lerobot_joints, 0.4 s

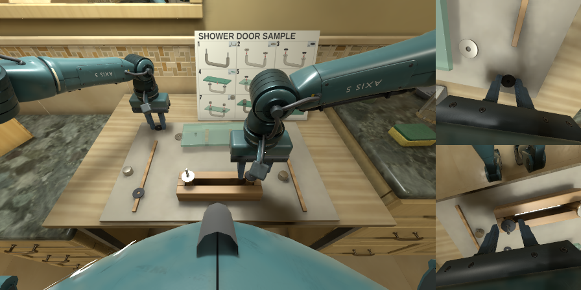R joints 109 30 -109 123 -81 74 -91, 340 -81 94, 0 0 -100, 0 100 0, 42. L joints 95 27 -113 62 -76 73 -147, 587 212 24, 0 0 -100, 0 100 0, 29. Torso joints 324. Base. Head 0 48. Camera 108 0 451, 67 0 -74, 0 -100 0
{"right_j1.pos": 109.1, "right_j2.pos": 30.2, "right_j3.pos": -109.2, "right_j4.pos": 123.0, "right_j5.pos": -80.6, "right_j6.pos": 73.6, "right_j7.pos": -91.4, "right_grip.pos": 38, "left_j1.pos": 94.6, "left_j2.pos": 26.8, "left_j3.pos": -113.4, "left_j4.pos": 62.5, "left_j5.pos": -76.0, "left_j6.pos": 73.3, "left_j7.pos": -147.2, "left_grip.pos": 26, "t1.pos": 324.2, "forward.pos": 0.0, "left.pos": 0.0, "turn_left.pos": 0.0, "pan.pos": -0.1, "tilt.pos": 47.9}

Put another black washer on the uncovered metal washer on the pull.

{"right_j1.pos": 109.8, "right_j2.pos": 30.2, "right_j3.pos": -108.5, "right_j4.pos": 122.4, "right_j5.pos": -79.4, "right_j6.pos": 74.3, "right_j7.pos": -88.9, "right_grip.pos": 38, "left_j1.pos": 94.5, "left_j2.pos": 26.8, "left_j3.pos": -113.4, "left_j4.pos": 62.3, "left_j5.pos": -76.0, "left_j6.pos": 73.3, "left_j7.pos": -147.3, "left_grip.pos": 22, "t1.pos": 324.2, "forward.pos": -0.2, "left.pos": 0.0, "turn_left.pos": 0.0, "pan.pos": -0.1, "tilt.pos": 47.9}
